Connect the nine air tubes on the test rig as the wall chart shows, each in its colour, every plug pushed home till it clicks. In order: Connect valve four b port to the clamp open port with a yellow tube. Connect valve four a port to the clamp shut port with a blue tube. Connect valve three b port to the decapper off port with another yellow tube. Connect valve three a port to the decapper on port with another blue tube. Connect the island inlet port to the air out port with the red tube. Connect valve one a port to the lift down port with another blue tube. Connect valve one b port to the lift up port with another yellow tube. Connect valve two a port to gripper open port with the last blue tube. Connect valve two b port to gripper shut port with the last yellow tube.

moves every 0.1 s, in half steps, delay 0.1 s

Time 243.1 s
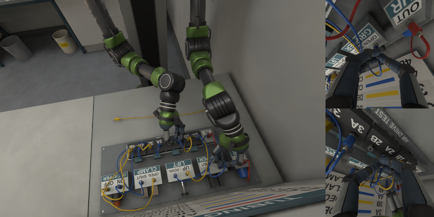C561 R502657300525587457561520576009t500488644i512511645m488515646e440630399 L545654275491587451584480449004t500510643i512491645m488487646e528624396

R479418536t500495501m500503500 L500488542494518490500t500506502i500496501
R476398538502498503500t500500501i500502500 L493488546492526486500t500501500i500499500m500499500
R468392533505494513500t500501500m500499500 L477490535491528485500t500491497i500505499m500505499
R455400527509488523500t500501500 L460492515492524486500t500495499i500501500m500502500
R436428526515480537500 L450496490494516490500t500494498i500504499m500503499
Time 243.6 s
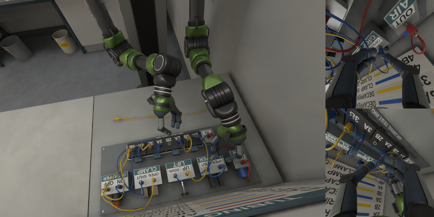C561 R496638307522589459558522578022t500480646i512518647m488519646e439630400 L543652282491585448573470438011t500514644i512487646m488486646e528629406

R415456530523474549500 L450498471t500487494i500511495m500510496
R396478536528466562500 L464502459499504498500t500498500i500502500m500502500
R382492545533460571500 L479506452t500494497i500506498m500506498
R371498549539452577500 L491516454t500508504i500493503m500495503
R363500551543448579500 L499526463
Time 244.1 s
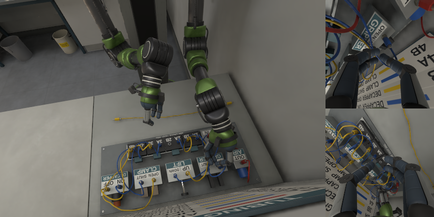C561 R475633315490597479528523593022t500480646i512519647m488519646e438630398 L536653274491585447569467436000t500508642i512492644m488491644e526626400

R361500553545446580500 L500534477
R360502554544444578500 L498534489t500505502
R366512552544444574500 L492526502
R371526549543446568500 L483516510
R387552544540450560500 L470508520
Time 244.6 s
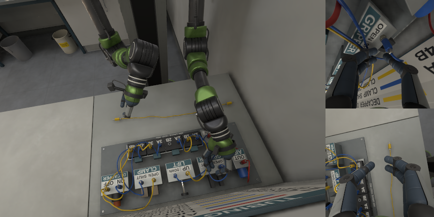C561 R449634325449586494488499599022t500480646i512519647m488519646e432632402 L536658271491585447569467436013t500516646i512486647m488487647e526625398

R401576538535456551500 L461504528
R424596529528466539500 L456502531
R444608524521476527500 L456496531t500499500
R467610515511486514500 L468488524
R485606509 L482474513
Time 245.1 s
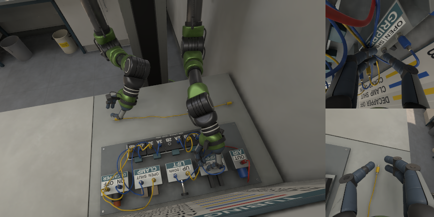C561 R432650331427568495467471590022t500480646i512519647m488519646e421636416 L528659276491585447569467436013t500516646i512486647m488486647e524627402

R495586503 L497456502
R499564503 L504442495
R499538503 L511434491
L513436490
R499506503500500500500 L510454494
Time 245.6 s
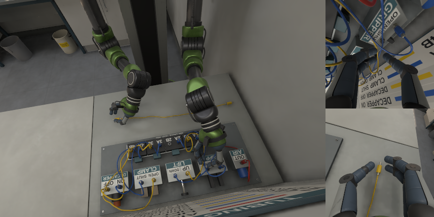C561 R431665332426567495466470589022t500480646i512519647m488519646e418636421 L528648276491584447569467436012t500516646i512486647m488486647e523627401

hold
hold
hold
hold
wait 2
L513504495498504497500
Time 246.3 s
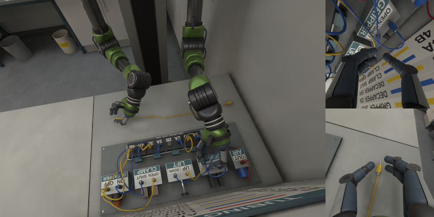C561 R431665332426567495466470589022t500480646i512519647m488519646e418636421 L529645275491585447569467436012t500516646i512486647m488486647e524626400

L530512487497508495500
L539524479494512494500
L538536475493512492500
L531544477491512493500
L520548483491512493500
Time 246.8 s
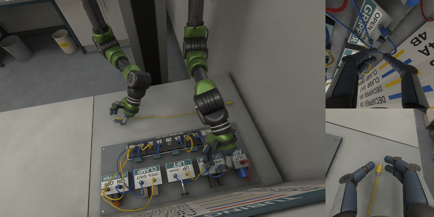C561 R431665332426567495466470589022t500480646i512519647m488519646e418636421 L535650271491583445564463432012t500516646i512486647m488486647e526626399

L511548491
L505544497
L503532501t500499499
L501518502
L494508506
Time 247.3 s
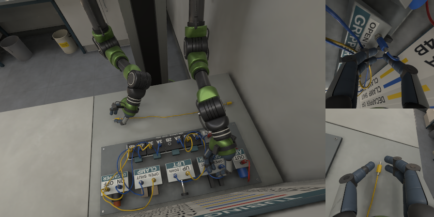C561 R431665332426567495466470589022t500480646i512519647m488519646e418636421 L537658270490582444560460431012t500515646i512486647m488486647e527626399

L486504511
L476502519
L470500525
L467498527
L467498527
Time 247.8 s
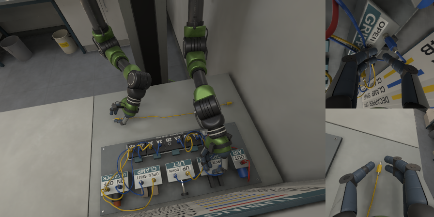C561 R431665332426567495466470589022t500480646i512519647m488519646e418636421 L533659272490582444560460431011t500515645i512487646m488487647e526627402

L471498522
L481498516m500499500
L496498505
L509498495
L518498487
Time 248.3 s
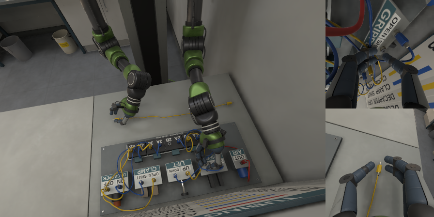C561 R431665332426567495466470589022t500480646i512519647m488519646e418636421 L529659275490582443560460431011t500515645i512486646m488487646e524629405

L525498483m500498500
L526498482
L526496482m500498501
L519486489m500499501
L510472494
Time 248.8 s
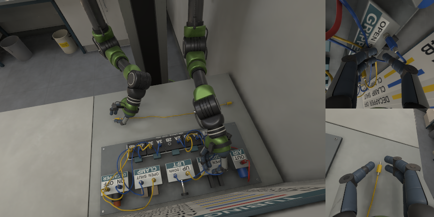C561 R431665332426567495466470589022t500480646i512519647m488519646e418636421 L534659272490582444560460431012t500515645i512486647m488486646e526627402

L500456504t500501501
L489444513
L477436523
L469438530m500501500
L473454525
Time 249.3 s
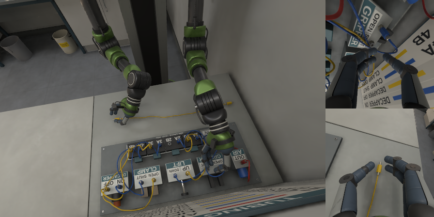C561 R431665332426567495466470589022t500480646i512519647m488519646e418636421 L532648274490582443560460431013t500516646i512486647m488485647e525627402

hold
hold
hold
hold
hold
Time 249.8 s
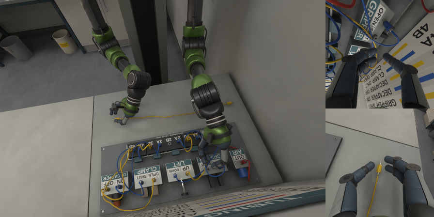C561 R431665332426567495466470589022t500480646i512519647m488519646e418636421 L530645275490582444560460431013t500516646i512486647m488486647e525628403

hold
hold
L499496503
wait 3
L499480503t500503500i500497500m500496500
L500458504t500504500i500496500m500495500
L504436511503502493500
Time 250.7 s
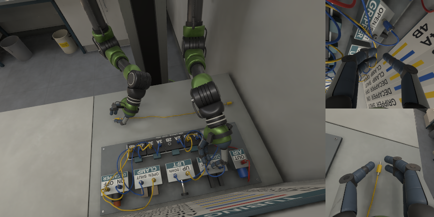C561 R431665332426567495466470589022t500480646i512519647m488519646e418636421 L530644276490582444560460431013t500516646i512485647m488486647e525628403

L512428523507502489500
L523442547516506476500
L537464573526508466500
L552482602540514453500
L563492625548518444500
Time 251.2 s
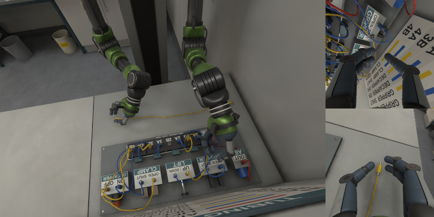C561 R431665332426567495466470589022t500480646i512519647m488519646e418636421 L534633282498586450554459427021t500519646i512482647m488481647e525627402

L573496643557524436500
L580498657564528432500
L585498666570532430500
L587500669572534434500
L585508666573538438500
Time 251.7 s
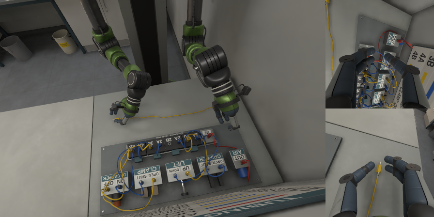C561 R431665332426567495466470589022t500480646i512519647m488519646e418636421 L549633310532593482525473407021t500519646i512482647m488481647e525631410

L581520659571538444500
L574544647566536451500
L565570629559532458500
L552594602546526468500
L538610575535520477500
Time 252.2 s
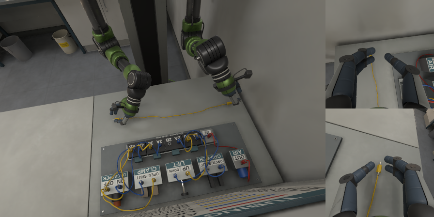C561 R431665332426567495466470589022t500480646i512519647m488519646e418636421 L567640343567574510496518402021t500520646i512482647m488481647e525636434

L521614548
L510610524510506494500
L502592511
L500568504
L499542503
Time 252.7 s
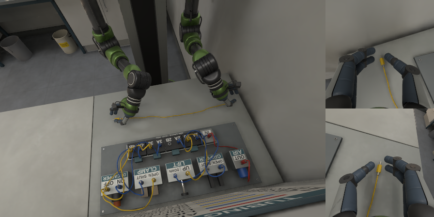C561 R431665332426567495466470589022t500480646i512519647m488519646e418636421 L571659351573567514491530405021t500520646i512482647m488481647e524636444

hold
hold
hold
hold
R499508505 L499508505
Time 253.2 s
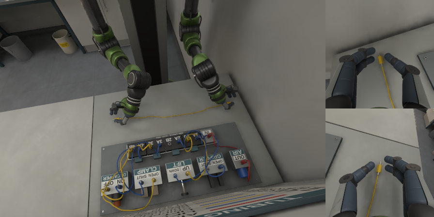C561 R431665332426567495466470589022t500480646i512519647m488519646e418636421 L571665351573567514491530405021t500520646i512482647m488481647e524636445

R498518508500498500500 L498520508501500502500
R497532511 L499532510
R497540511 L501540509
R499542510500498500500 L500542507
R500540507 L500542507
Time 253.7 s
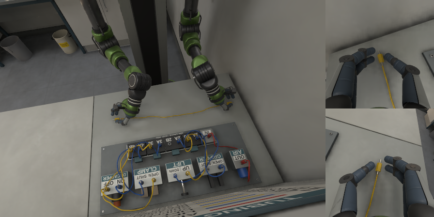C561 R430670333426567494466470589022t500480646i512519647m488519646e417636422 L571670352573567514491530405021t500520646i512482647m488481647e524636446

R499534505 L500534504
R499526503 L499526503
R499516503 L499516503
R498514504 Lt500502500
Rt500503501i500495500m500495500 Lt500496501i500505500m500506500
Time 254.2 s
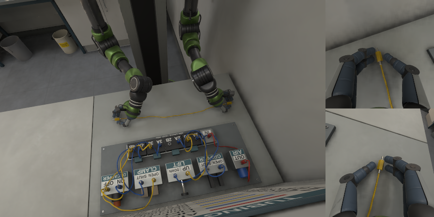C561 R431675333426566492465471589019t500483644i512519647m488519646e416636423 L571675352573567513491529405018t500517645i512482647m488481647e524636447

Lt500497501
Rt500502501i500495500m500495500 Lt500497501i500505500m500506500
Rt500502501i500495500m500495500 Lt500497501i500506500m500506500
Rt500502501i500495500m500495500 Lt500497501i500505500m500507500
Rt500503501i500495500m500495500 Lt500501501i500506500m500504500
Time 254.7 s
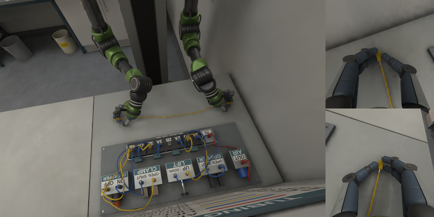C561 R431675333426566493465470589008t500488645i512512647m488514647e416636423 L571675352573567514490530405007t500511646i512489647m488486647e524636447

Rt500497501i500494500m500501500 Lt500502500i500506500m500501499
Ri500494500 Lt500499500i500503500m500503499
Rt500506498i500495498m500494498 Lt500484493i500510495m500514495
Rt500521490i500485492m500482493 Lt500471483i500520488m500526488
Rt500533478i500475484m500471486 Lt500464474i500526482m500535481
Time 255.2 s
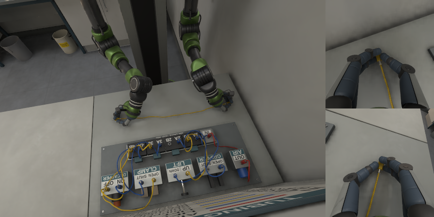C561 R430675333425566493465470589000t500492644i512503645m488514646e416636423 L571675352573567514490530405000t500506643i512499644m488486647e524636447

Rt500532476i500476484m500467483 Lt500470477i500522485m500536479
Rm500468483 Lt500472479i500520487m500534481
Rt500527480i500481488
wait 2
R498508504 L500508504
R498506504 L499506503
R498502504 L499502503
R498498504 L499500503
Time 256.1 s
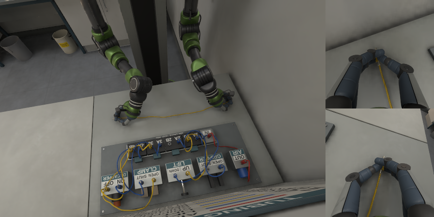C561 R430675333426567493465469588000t500498641i512498642m488514646e416636423 L571675352573567514490531405000t500503641i512502642m488486647e524636447

R498494504 L500492504
R499484503 L498484504
R505470504499502498500t500525482i500484489m500469484 L495466503498498501500
R512454504495504496500t500521487i500488493m500473487 L487446501495496503500t500476484i500515491m500531484
R525440506489514490500t500516491i500492495m500477490 L475428497488490507500t500481488i500511494m500527487
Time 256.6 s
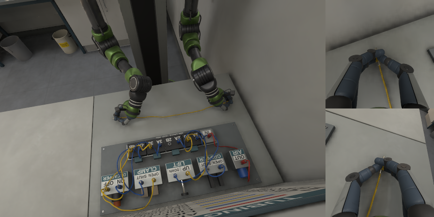C561 R431673334426567494465469589000t500497641i512498642m488514646e416636423 L571673353573567514491530405000t500503641i512502642m488486647e524636447

R537426508484524484500t500511495i500496498m500482493 L464412494479482515500t500486492i500507496m500522490
R556418511475538473500t500510495i500496498m500483494 L451402492467470522500t500490495i500504498m500519493
R572412515465550465500 L441394491456462531500
R586412516457560456500 L433394489445454540500t500489494
R597414514450566448500 L429398486437450547500t500486492i500507496m500520491
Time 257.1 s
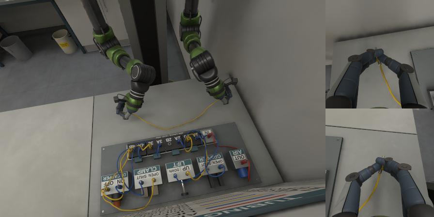C561 R439659335434575497479485597000t500496642i512500643m488514647e419636419 L564656351563577512502514401000t500504642i512500643m488487648e525636444

R605426507442570442500t500515492i500491495m500481491 L429412479432446554500t500483489i500510494m500522489
R609438495436574436500t500511494i500494497m500484493 L436426471428446559500t500479487i500513493m500525487
R606458479430574430500 L445450458426446563500t500484491i500509495m500521490
R603474462428572426500 L459470450425448566500t500489494i500505498m500518492
R592488447428566426500 L472486445428450566500t500487493i500506497m500520491
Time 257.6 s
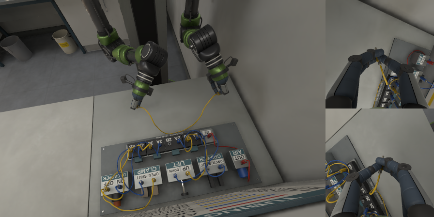C561 R463645334470594484535527590000t500496642i512500643m488514647e429634412 L549640345525595484544474414000t500504642i512501643m488487648e525636443

R586494437428562426500 L485494439430454565500t500483490i500509495m500523489
R579498430431554432500 L489498434435460562500t500479487i500512493m500526487
R576500424436548436500 L494500431441466556500t500476484i500515491m500529485
R571500420444538445500 L496500430450474549500t500474481i500517489m500531482
R568502420454530455500 L497502432458480539500t500471478i500519487m500534480
